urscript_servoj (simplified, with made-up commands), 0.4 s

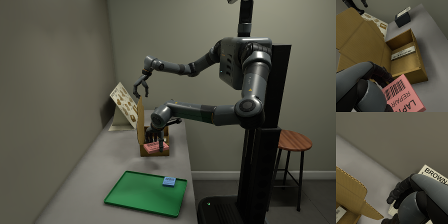R joints 33 49 -31 109 46 -83 49, 595 -199 1090, -20 13 -97, 98 -2 -20, 29, tips 17 24 123, 26 69 125, 6 70 124, -15 70 121. L joints 19 54 -38 107 73 -54 -33, 508 179 939, -1 1 -100, -39 92 1, 73, tips 17 0 124, 27 -90 125, 6 -90 124, -16 -90 121. Torso joints 816. Base. Camera 490 1115 1462, -4 -94 -35, -100 5 -2
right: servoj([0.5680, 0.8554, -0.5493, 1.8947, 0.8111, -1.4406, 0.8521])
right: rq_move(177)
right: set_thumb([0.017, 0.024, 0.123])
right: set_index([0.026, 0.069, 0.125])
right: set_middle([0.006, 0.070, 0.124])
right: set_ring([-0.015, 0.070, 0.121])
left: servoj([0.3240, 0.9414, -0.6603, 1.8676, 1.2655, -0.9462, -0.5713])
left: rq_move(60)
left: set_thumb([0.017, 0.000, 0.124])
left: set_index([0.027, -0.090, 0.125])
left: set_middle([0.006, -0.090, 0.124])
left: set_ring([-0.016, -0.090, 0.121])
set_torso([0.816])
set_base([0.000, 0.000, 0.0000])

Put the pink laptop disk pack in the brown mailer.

right: servoj([0.5668, 0.8563, -0.5483, 1.8955, 0.8119, -1.4401, 0.8517])
right: set_thumb([0.017, 0.023, 0.124])
left: servoj([0.5047, 0.7642, -0.7939, 1.7633, 1.3174, -1.0623, -0.7497])
left: rq_move(99)
left: set_thumb([0.018, -0.017, 0.124])
left: set_index([0.027, -0.081, 0.125])
left: set_middle([0.006, -0.085, 0.124])
left: set_ring([-0.017, -0.088, 0.121])
set_base([0.000, 0.000, -0.0002])
